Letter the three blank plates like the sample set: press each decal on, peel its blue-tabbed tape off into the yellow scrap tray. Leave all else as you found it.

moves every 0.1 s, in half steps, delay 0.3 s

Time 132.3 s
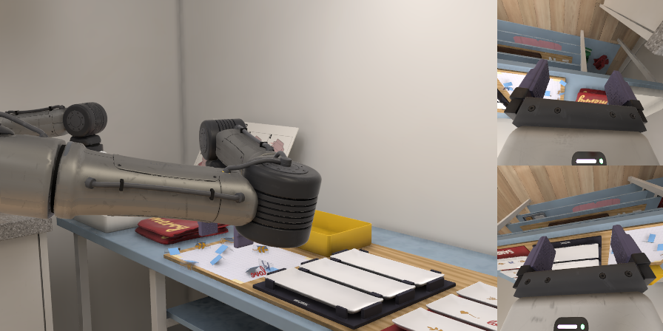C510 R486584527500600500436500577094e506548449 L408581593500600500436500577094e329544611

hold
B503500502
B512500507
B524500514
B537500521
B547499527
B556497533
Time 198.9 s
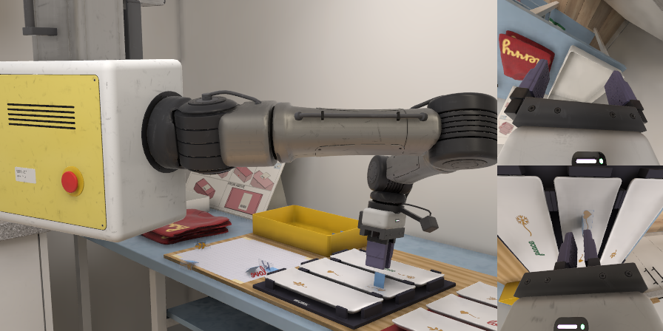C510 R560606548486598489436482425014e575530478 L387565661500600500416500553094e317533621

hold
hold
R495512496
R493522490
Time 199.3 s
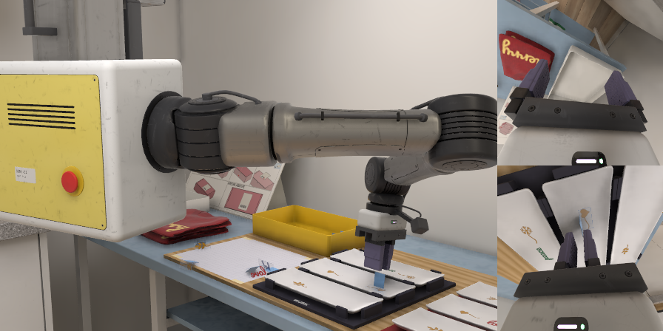C510 R560606548488599490424484437014e575531478 L387565661500600500416500553094e317534621

R491530491
R495528494
R496518497
hold
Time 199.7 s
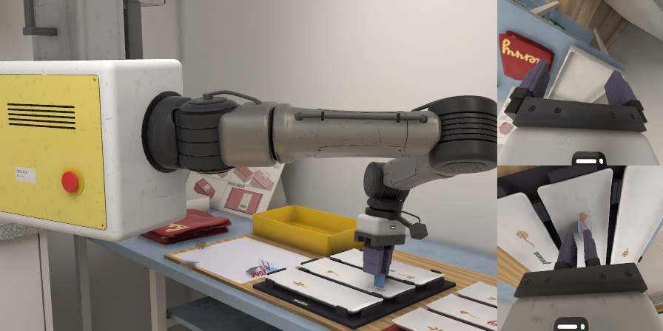C510 R559609547488599490424484437014e575531477 L387565661500600500416500553094e317534621

hold
R500500500500500500485
hold
hold
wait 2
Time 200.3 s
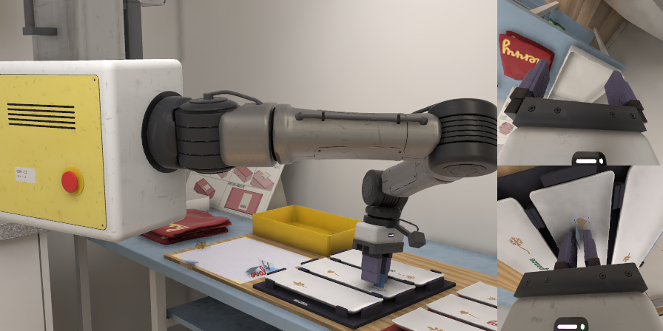C510 R558612547488599490424484437014e575533478 L387565661500600500416500553094e317534621

hold
hold
hold
R502498504
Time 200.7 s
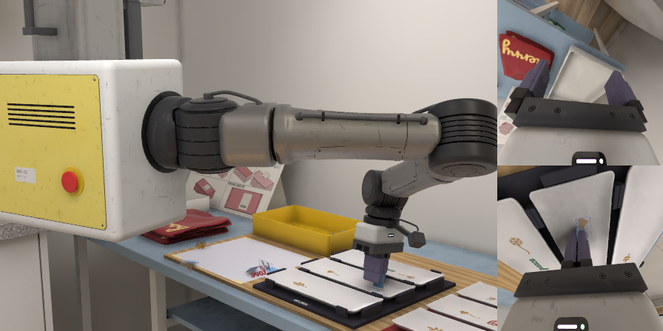C510 R558612547488599490424484437000e575533478 L387565661500600500416500553094e317534621

R503496505
R505496506501500497500
R505500506
R503504505501502497500
R499508503
R500508500
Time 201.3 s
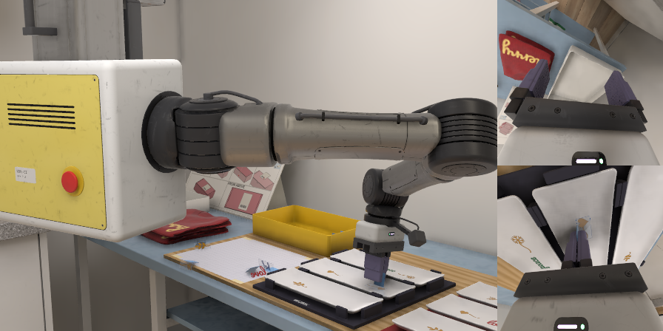C510 R559612548489599490424485437000e576533479 L387565661500600500416500553094e317534621

R499508498
hold
R499506498
R499492498e502492499
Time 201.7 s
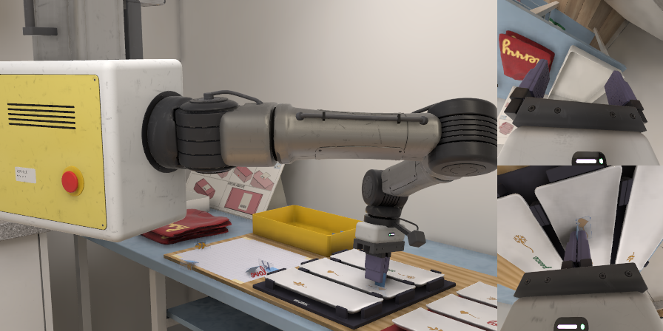C510 R559612548489599491423486438000e576533479 L388565661500600500416500553094e317533621

R499474503
R494460523
R490458546
R485464573
R481474590
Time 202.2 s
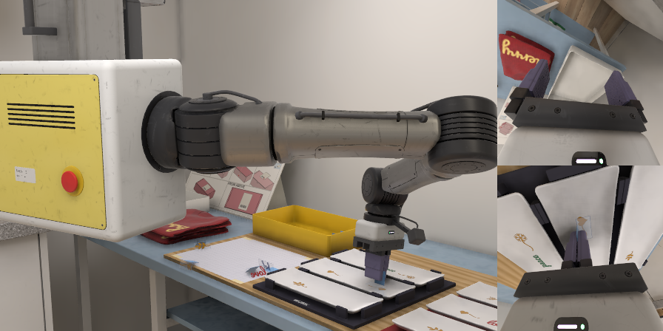C510 R559610548489599491423486438000e576531479 L387565661500600500416500553094e317533621

R474482612e498484611
R469486628e488484632 Le500500500
R468486640e479492639
R468486640e469494633
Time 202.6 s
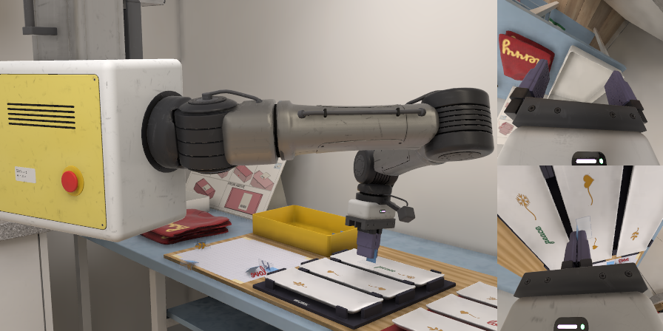C510 R556603562489599491423486438000e577529491 L387565661500600500415500553094e317533621

R467490638e459502631
R470488639e450508626
R469492642e439510623
R469500637
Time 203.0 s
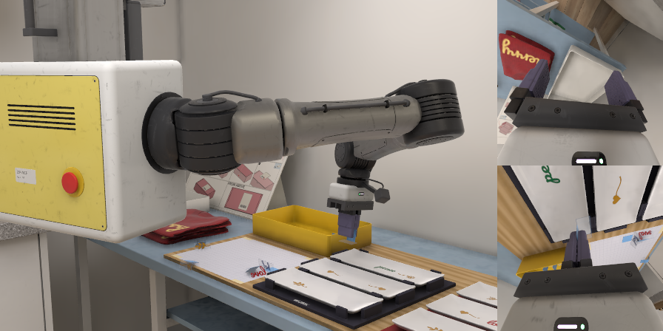C510 R550600589489599490423485438000e573527519 L387565661500600500416500553094e317534622

R470510625
R475526609
R482552583
R489570557
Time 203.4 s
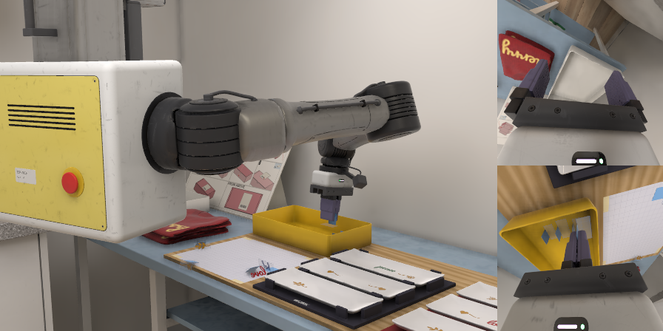C510 R543599621489599490423485438000e556531550 L387565661500600500416500553094e317534622

R496568527502500499500
R502554508e480526513
R506530499e495510503
hold
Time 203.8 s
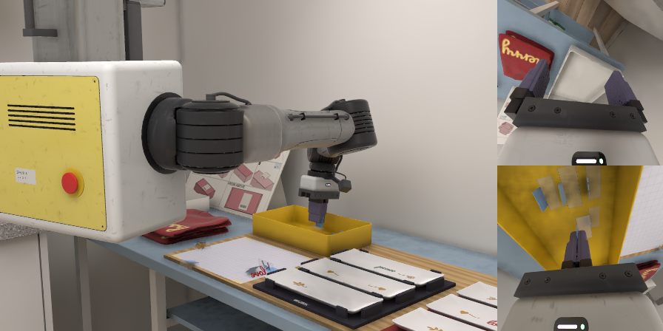C510 R539609637489599490423485438000e543542563 L387565661500600500416500553094e317534622

hold
hold
R500500500500500500515
hold
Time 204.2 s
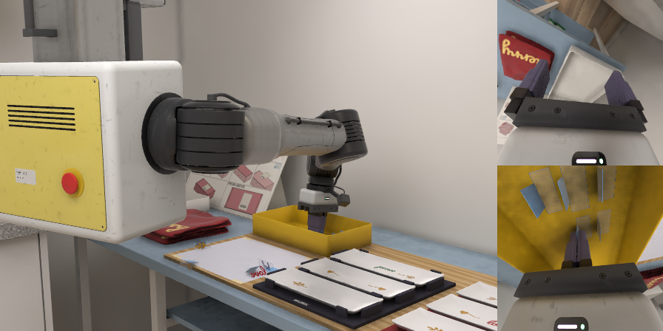C510 R539614637489599491423486437000e543543564 L387565661500600500416500553094e317534622

R500500500
hold
hold
hold
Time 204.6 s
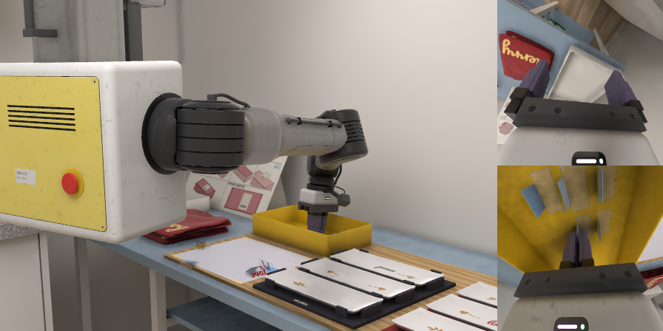C510 R539614637489599491423486437013e543543564 L387565661500600500416500553094e317534622

R500498500
R503484501
R501464497501494502500
R487444471500472509500
R468436438500446518540
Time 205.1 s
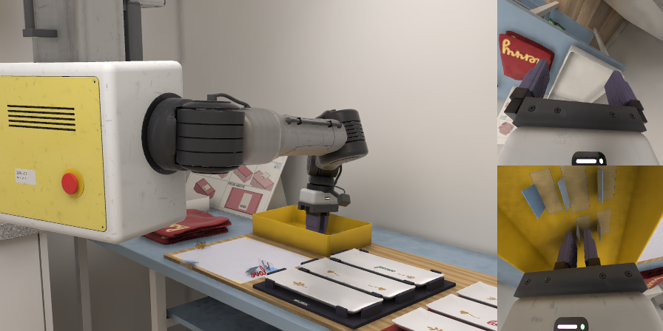C510 R539614637489599491423486437015e543543564 L387565661500600500416500553094e317534622

R453446407502424526540e569462429
R442462390505414531540e567476424
R437476384506410535540e559496423 Le500500500
R436486382510410537540e553512424
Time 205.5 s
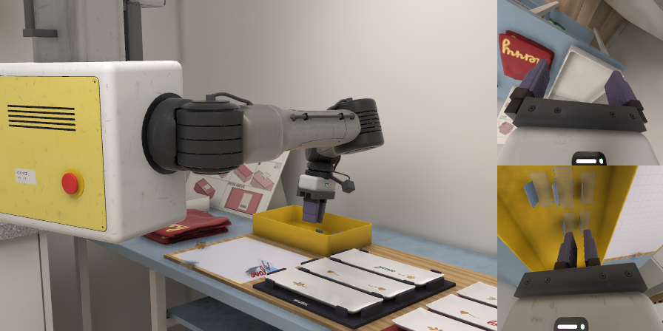C510 R534602626482598487450480416015e553535554 L388565661500600500416500553094e317534622

R432496380514410540540e547524425
R432502380515412542533e537528432
R433524390515422539500e526540444
R439544406515436535500e518546452
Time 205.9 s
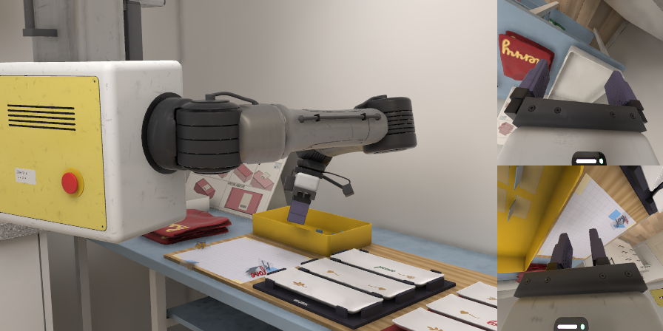C510 R522598606471594480506481402035e562535542 L387565661500600500416500553094e317534621

R456552435510460524500
R477542467504482512500
R491522491
R497508499
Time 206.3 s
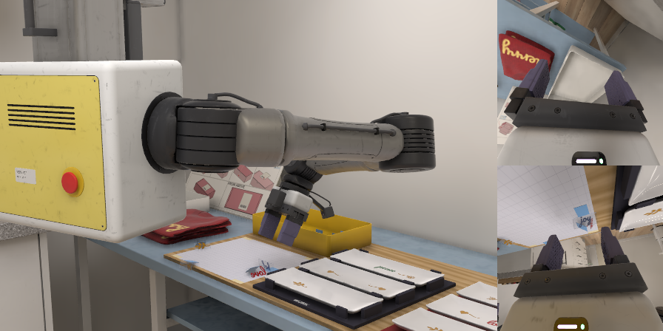C510 R510604585460588473556499417064e568542530 L387565661500600500416500553094e317534622

hold
hold
R501514497500496500500
R500528496500490500500
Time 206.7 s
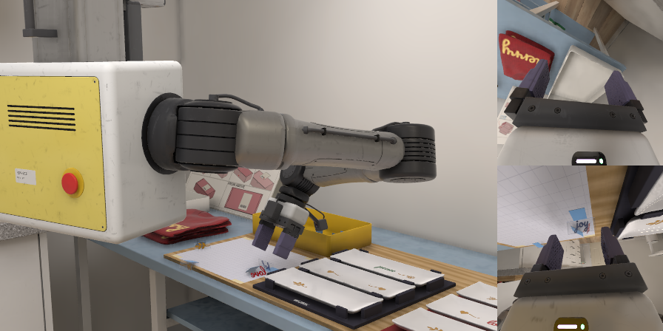C510 R508608582459587472559502419064e568546529 L387565661500600500415500553094e317534622

R496536493
R495534494500496500500
R495522496
hold
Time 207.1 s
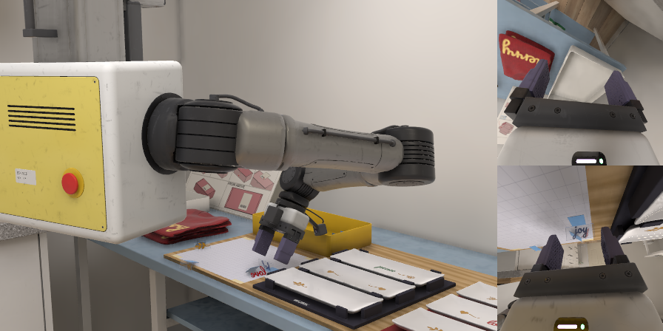C510 R507613582460587470563502422064e567549529 L387565661500600500416500553094e317534622

hold
R500500500500500500484
hold
hold
hold
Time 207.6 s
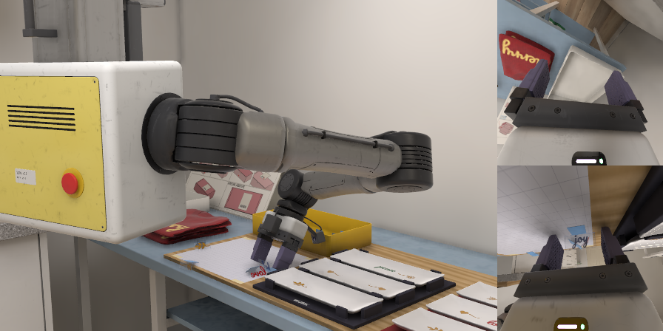C510 R507615581460587470563502422064e567550530 L387565661500600500416500553094e317534622

hold
hold
R500500500500500500497
hold
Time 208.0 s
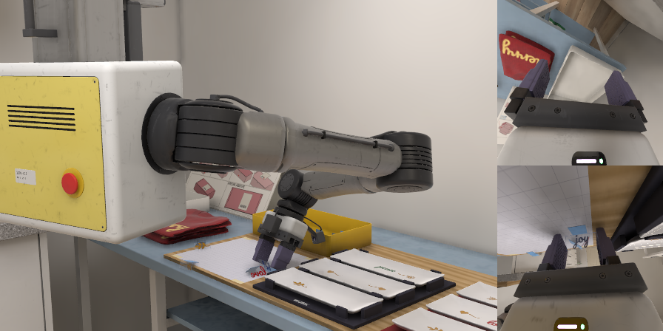C510 R507616581460587470563502422049e567550530 L387565661500600500416500553094e317534622

hold
R499488503503500496500
R496478509506500490500
R488478524520500474500e496464522
R478488540535500458500e486456543
R471494553545500443500
R467498559552500435500
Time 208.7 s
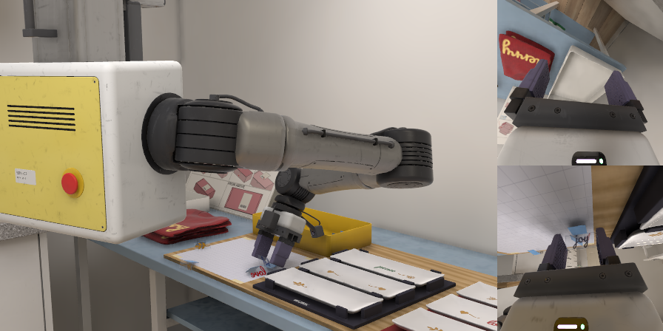C510 R506613582465589472563501422049e567549530 L387565661500600500416500553094e317534622

R466498562554500434500
R466500562554500434500
R468504557551500438500
R472508550545500448500
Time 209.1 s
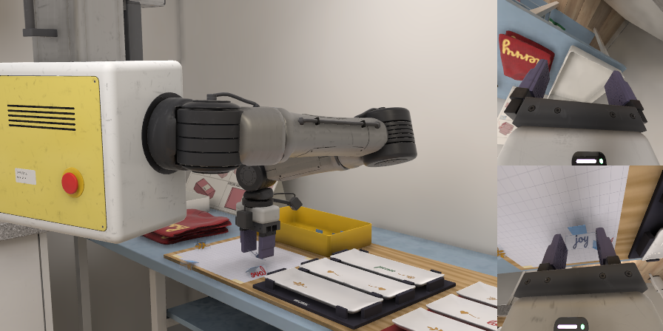C510 R500612595510599509564500423049e559539547 L387565661500600500416500553094e317534622

R481514532531500464500
R491518518517500480514
R498514505
R501506502501500497500
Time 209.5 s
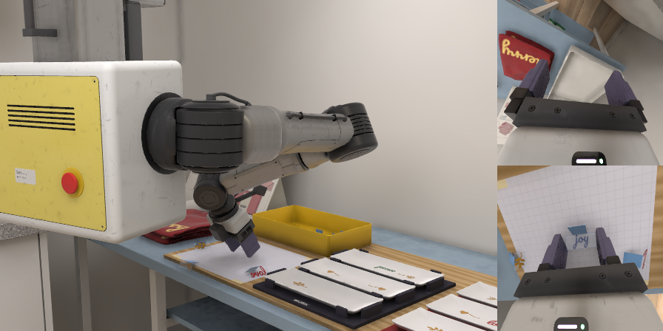C510 R494613604542583536564501423049e546540561 L387565661500600500415500553094e318534622

hold
hold
hold
R499498498
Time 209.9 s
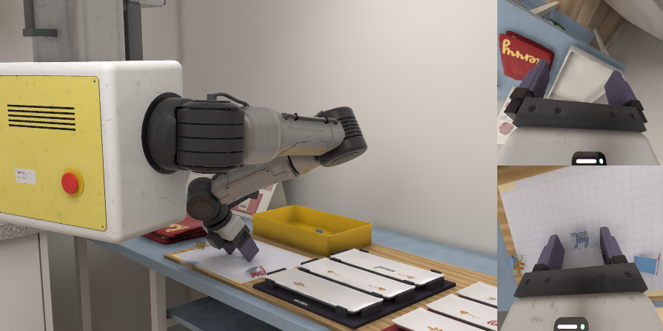C510 R494615606547579539564500423063e542543565 L387565661500600500416500554094e317534622

R498486496
R496472497501506506500
R498474501504528525500
R501484506505550545460
R505494509503568555460
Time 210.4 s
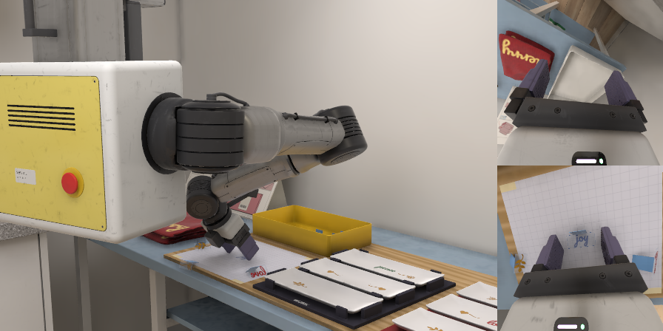C510 R493613605547579539564500423063e542542565 L387565661500600500416500553094e317534622

R505496511499576556460
R504498512496580554500
R504498512491582549460e519536470
R504498512487584545465e511530478
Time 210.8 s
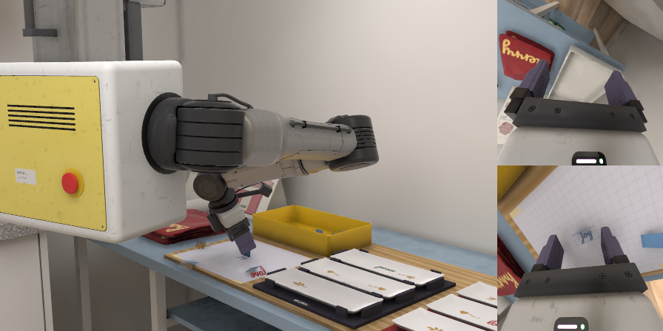C510 R494610607530593523520518404059e549548557 L387565661500600500416500553094e317534622

R503498510482584540500
R503500510478580536500
R502500508474574529500
R501502506479556520500
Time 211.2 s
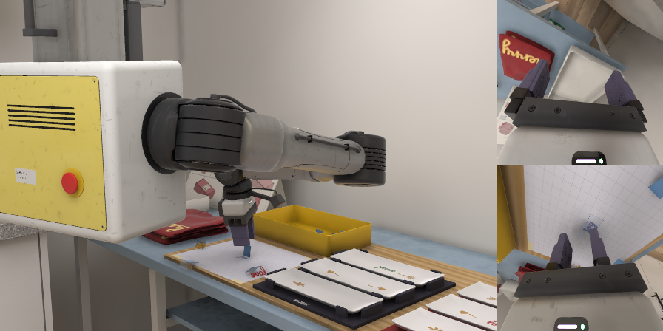C510 R494610609509599506464509407028e551553553 L387565661500600500416500553094e317534622

R500504504486534512500
R501504502494516505500
hold
hold
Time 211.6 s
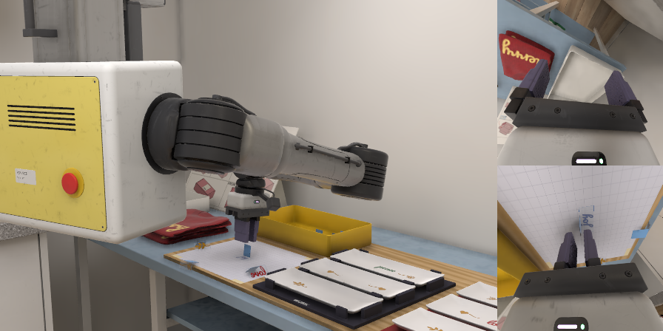C510 R495610610489599491426486434015e551559551 L387565661500600500416500553094e317534622

R496512497500502500500
R494522492500504500500
R492530493
R495526496
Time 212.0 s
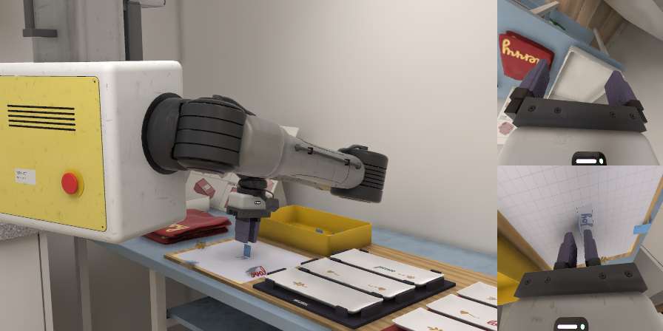C510 R495610610487599490424484437015e551560551 L387565661500600500416500553094e317534622

R496518497
hold
hold
R501500502500500500485
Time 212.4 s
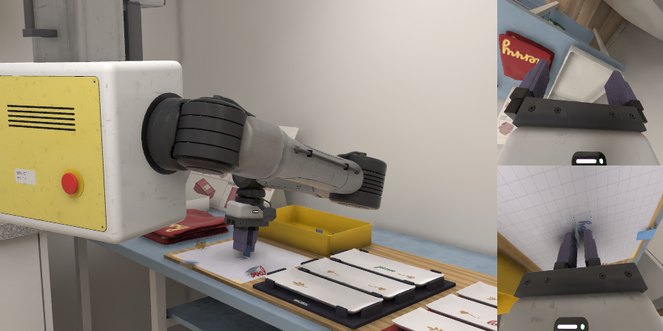C510 R493616609487599490423484439015e550563550 L387565661500600500416500553094e317534622

hold
hold
hold
hold
hold
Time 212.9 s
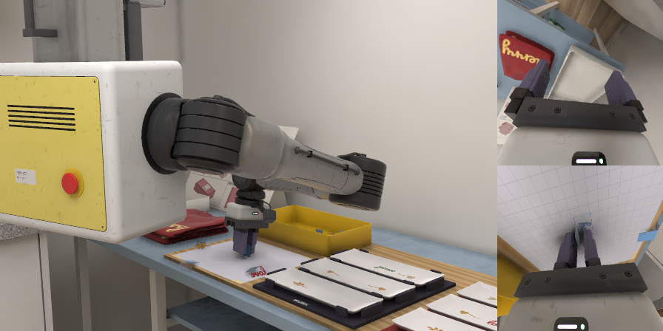C510 R493616609487599490423484439015e550563550 L387565661500600500416500553094e317534622

hold
hold
R501484497
R504466491
R519454470e529470478
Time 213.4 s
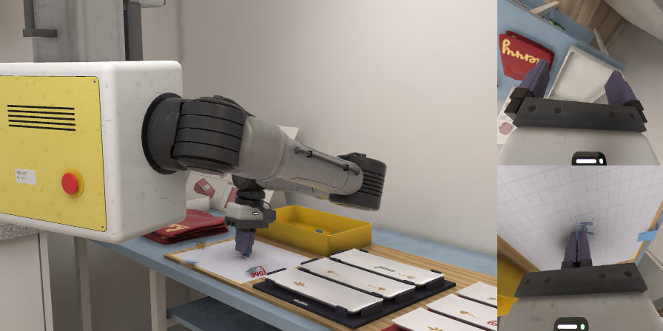C510 R493616609487599490423484439000e550563550 L387565661500600500416500553094e317534622

R533454445
R549466419499500498500
R557478401
R565490389500498500500
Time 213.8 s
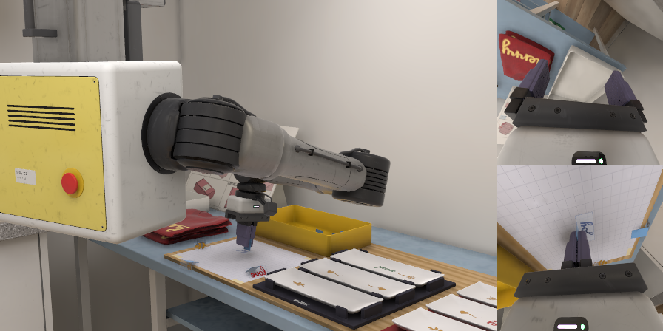C510 R495610607487599490423484439000e553560548 L387565661500600500415500553094e317534622

R570496381500498500500
R572502376
R572502376499500498500
R571504379501498497500e533470353
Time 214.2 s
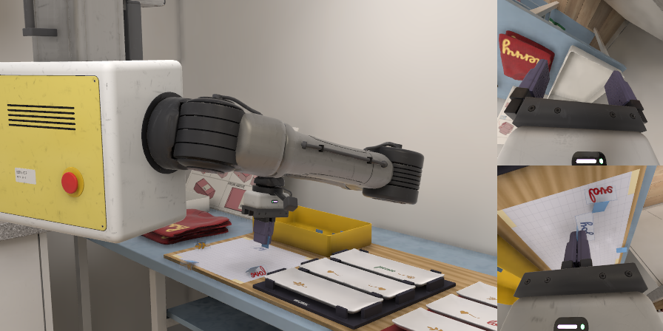C510 R508605585488599491423485438000e568556524 L387565661500600500416500553094e317534622

R569506384e520466355
R562512397e509468368
R549518415
R532526443
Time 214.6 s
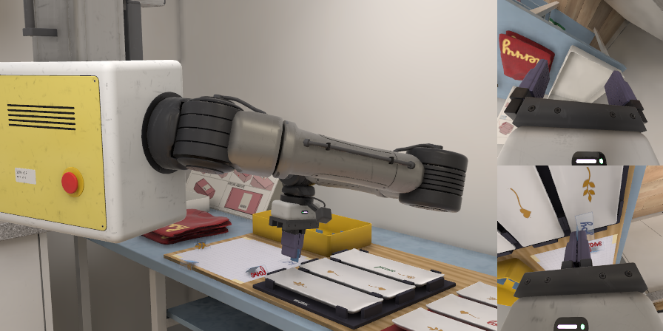C510 R520605563489599491423486438000e574552501 L387565661500600500416500553094e317534621

R518528469
R510520488
hold
R500500500
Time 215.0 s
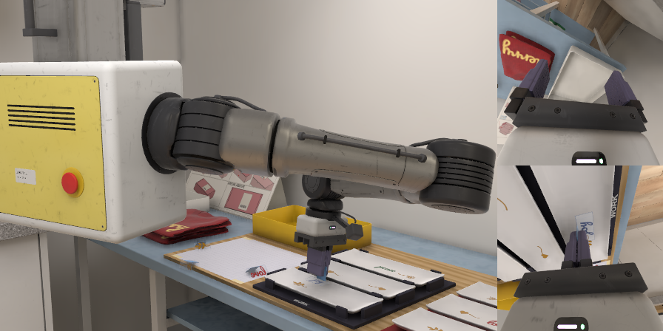C510 R530609545489599491423486437000e574547479 L387565661500600500416500553094e317534622

hold
hold
hold
R500504500
R501508502
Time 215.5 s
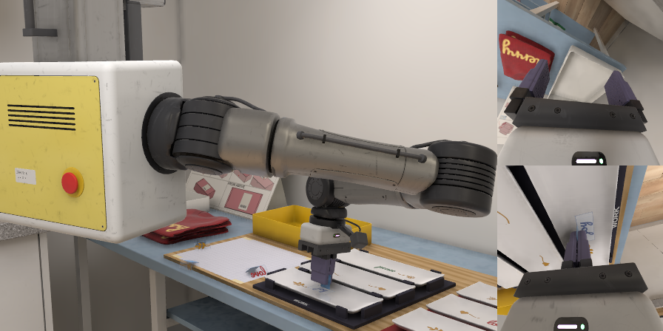C510 R532611543489599491423486437000e574548477 L387565661500600500416500553094e317534622

hold
R499504503
R499504503
R501506502
R500508500
